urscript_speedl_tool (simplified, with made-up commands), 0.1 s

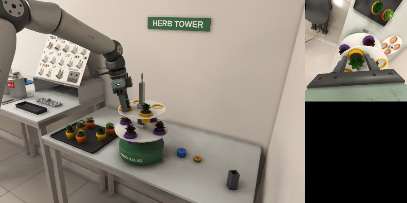R -101 323 801, 20 98 0, -1 0 100, 59. Base. Camera 560, 1 35 94, 100 -2 0

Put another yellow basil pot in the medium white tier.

speedl(in_tool([-0.005, 0.001, -0.075, 0.00, 0.00, 0.00]), a=5)
rq_move(119)
set_base([0.000, 0.000, 0.00])
